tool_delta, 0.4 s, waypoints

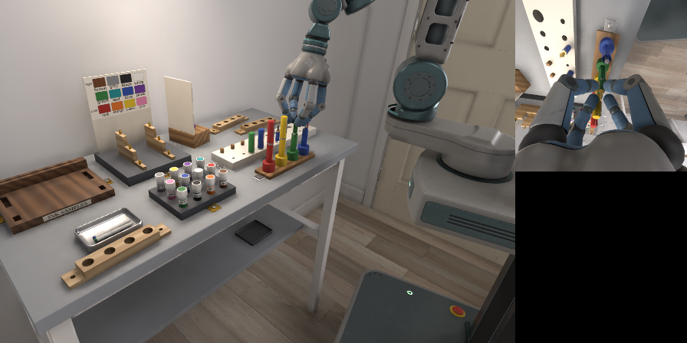R 110 285 808, -18 97 -19, 22 -15 -96, 20, tips 0 -19 157, 19 0 157, 0 19 157, -19 0 158. Base. Camera 408, 2 48 88, 100 -4 0

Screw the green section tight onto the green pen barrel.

R501499508500500406499t500500500i500500500m500500500r500500500 B500500500
